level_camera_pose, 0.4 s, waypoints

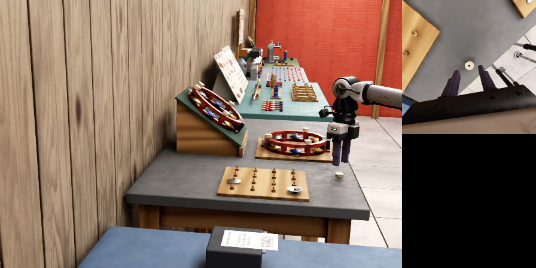R 435 433 1476, -1 100 0, 70 0 71, 42. Base. Camera 490, 0 23 97, 100 -1 0
R609608619499600500570500571042 B500500500

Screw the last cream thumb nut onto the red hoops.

R609619619499600500570500571042
